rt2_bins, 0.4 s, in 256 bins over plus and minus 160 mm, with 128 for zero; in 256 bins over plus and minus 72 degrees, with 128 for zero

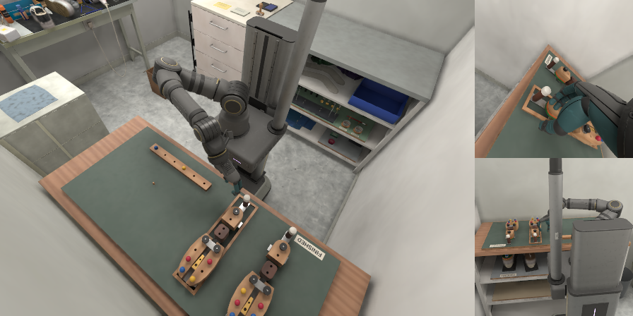R 332 195 105, 0 1 -100, 25 97 1, 34, tips 12 16 105, 18 63 105, 3 62 106. Base. Camera 630 386 773, -49 -30 -82, -59 80 7

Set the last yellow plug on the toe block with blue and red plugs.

0 137 45 112 128 129 128 141 128 128 128 128 128 128 128 128 128 128 128 128
